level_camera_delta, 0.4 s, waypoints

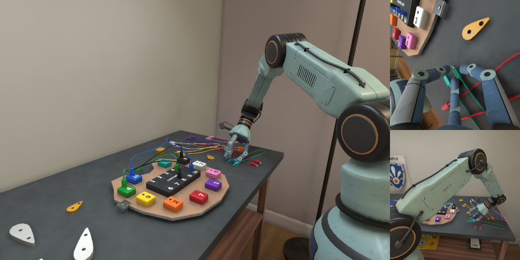R 161 363 882, -40 75 -53, 44 67 60, 22, tips 0 -19 147, 16 10 146, -16 9 147. Base. Camera 1143, 1 27 96, 100 -3 0

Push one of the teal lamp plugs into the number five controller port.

R500503499500500500491t500505500i496497500m504498500
